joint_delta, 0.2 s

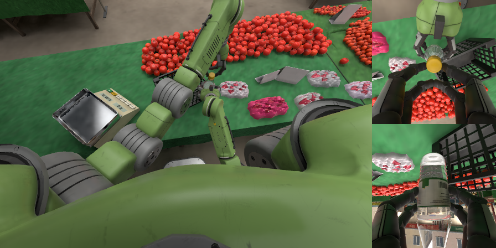R joints -11 -34 35 115 136 79 91, 510 -201 950, 78 -19 -59, 23 97 -1, 52, tips 19 -34 146, 18 33 146, -18 32 146, -18 -34 146. L joints -42 49 37 30 117 151 61, 527 -203 1070, 4 -2 -100, 15 99 -1, 24, tips 19 20 146, 18 -20 146, -18 -5 141, -18 5 141. Torso joints 719. Camera 89 -11 1540, 36 -5 -93, -15 -99 0

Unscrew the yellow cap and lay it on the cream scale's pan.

R502511494513498524484486t500535486i501450476m501452476r501550477 L504483548472489511746485t500475489i500536482m500520488r500481489 T493
